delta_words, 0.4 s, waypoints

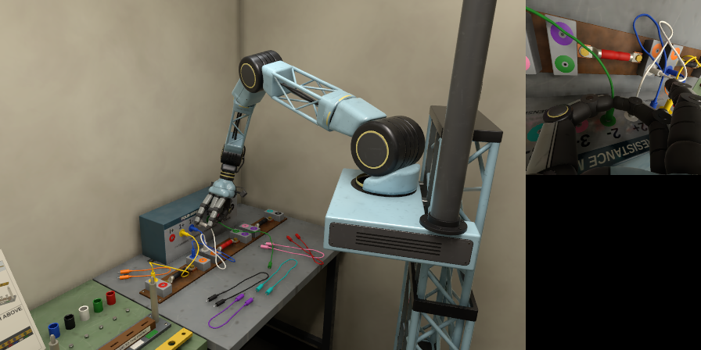R -179 728 1557, -21 94 -28, -45 -34 -83, 0, tips 0 -12 160, 30 95 176, 0 7 162, -30 95 176. Base. Camera 832, 0 32 95, 100 -1 0

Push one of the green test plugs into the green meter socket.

R left 14 up 4 away 11 tipaway 1 tipleft 1t500524481m500465470r500500500
